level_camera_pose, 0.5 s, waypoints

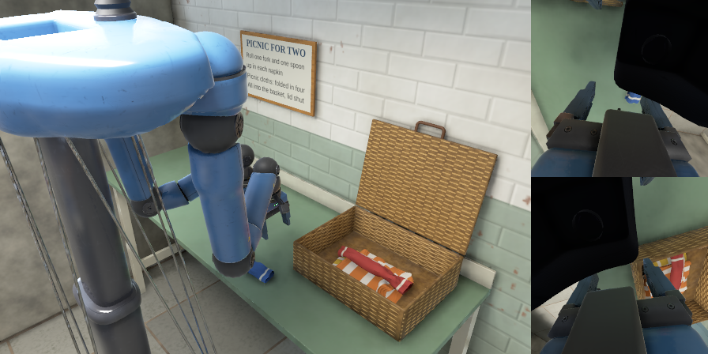R 10 770 1102, 11 99 9, 78 -14 61, 83. L -64 769 1197, 11 99 8, -78 14 -62, 83. Base. Camera 1772, -1 47 88, 100 3 0
R503693526511599509578486561083 L484692549511599508422514438083 B500500500

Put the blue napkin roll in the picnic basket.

R483726526500600500582500557083 L466726551500600500418500443083
